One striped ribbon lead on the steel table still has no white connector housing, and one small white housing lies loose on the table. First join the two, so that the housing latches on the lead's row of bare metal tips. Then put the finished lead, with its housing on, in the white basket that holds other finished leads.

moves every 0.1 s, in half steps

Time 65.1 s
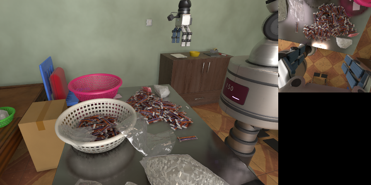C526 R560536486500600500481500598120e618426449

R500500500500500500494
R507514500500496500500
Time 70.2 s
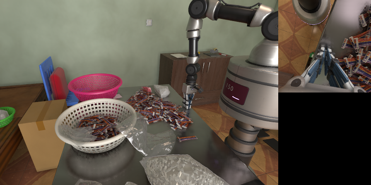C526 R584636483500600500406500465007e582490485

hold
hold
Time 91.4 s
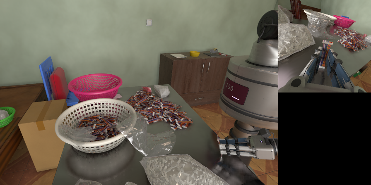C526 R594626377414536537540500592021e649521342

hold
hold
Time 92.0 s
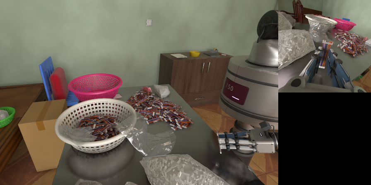C526 R590617377411533532535502594021e647515341

R454430509492454523500
R441426512484452515500
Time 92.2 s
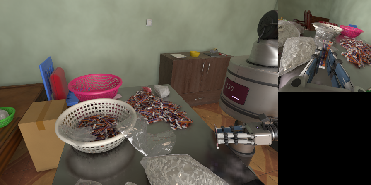C526 R586609378405526516518507598021e647515341

R435432514466468495500
R438446514453490478500
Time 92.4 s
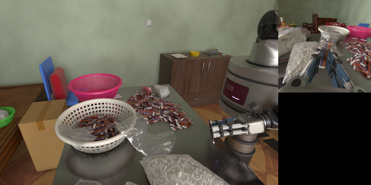C526 R579603379405531503509519598021e638511342

R445458517445512467500
R450466517443524465500
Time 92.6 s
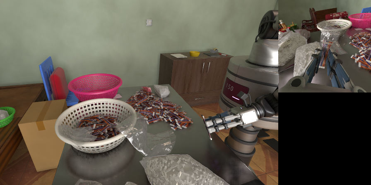C526 R574599381410543501518536592021e624500345

R455472517445530467500
R455476517446532468500
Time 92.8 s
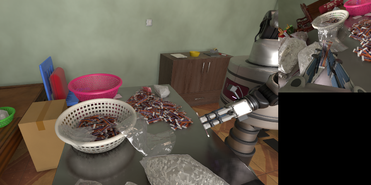C526 R569596382415553501532549581021e612489351

R452478516446534468500
R450476517444536469500
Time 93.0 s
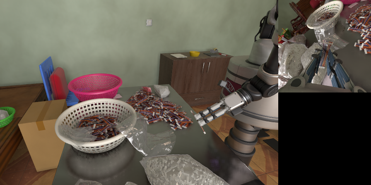C526 R565594384422562500547559566021e602479360

R446476518444536469500
R439476519445536471500
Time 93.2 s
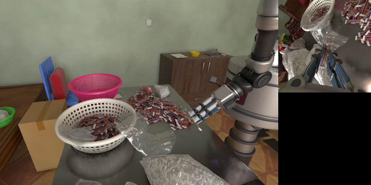C526 R559592386429570497561564547021e594469372

R424474522445534471500
R409472529445534471500
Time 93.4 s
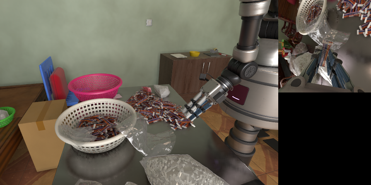C526 R551590388435576492572564526021e588461385

R389472536454530472500
R377472540468522477500
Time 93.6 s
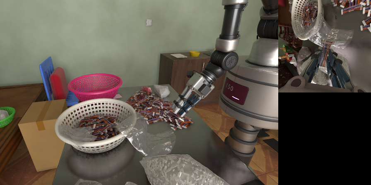C526 R540587392441580486580560509021e584455400

R367476546487514482500
R365484547502506486500
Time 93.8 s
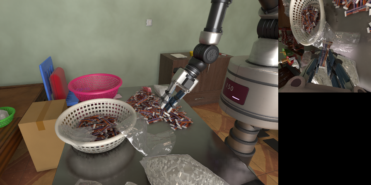C526 R527585396446583486583555504021e582452410

R365492547509502488500
R365500544510502490500
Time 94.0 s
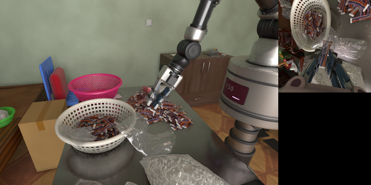C526 R513584401449585489586551505021e580453414

R368508544511502492500
R367514543510500493500
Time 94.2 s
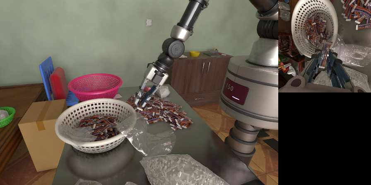C526 R500585405452587492587548506021e576458417

R367522543508500494500
R371528542505500494500
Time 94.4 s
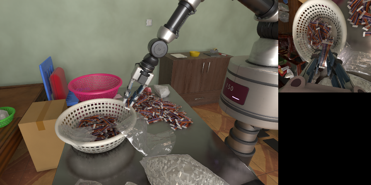C526 R487587410455589494589546508021e571466420

R385534540504500495500
R402534529503500498500
